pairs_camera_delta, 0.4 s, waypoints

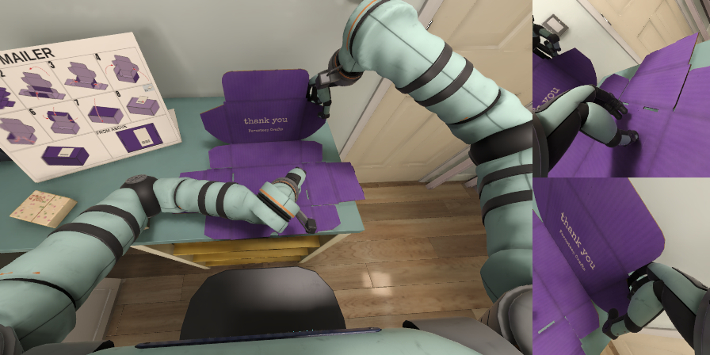R 122 -166 452, 4 62 78, -34 -73 60, 25, tips 13 13 91, 14 65 91, 5 36 63. L 82 27 502, 10 32 94, -41 88 -25, 30, tips 13 -18 105, 18 -60 105, 3 -61 105. Base. Head -3 49. Camera 462, 1 -52 -85

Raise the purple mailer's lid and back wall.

R: position x=+8 y=+40 z=-38 rotation rx=-0.5 ry=-3.4 rz=-5.5 grip=+1 thumb thumb_x=+0 thumb_y=+0 thumb_z=+0 index index_x=+0 index_y=-2 index_z=-1 middle middle_x=+1 middle_y=+1 middle_z=+0 | L: position x=-1 y=+2 z=+9 rotation rx=+0.1 ry=-0.3 rz=+0.3 grip=+2 thumb thumb_x=-2 thumb_y=+2 thumb_z=+0 index index_x=+0 index_y=+0 index_z=+0 middle middle_x=+0 middle_y=+0 middle_z=+0 | base forward=+1 left=-1 turn_left=+0.1
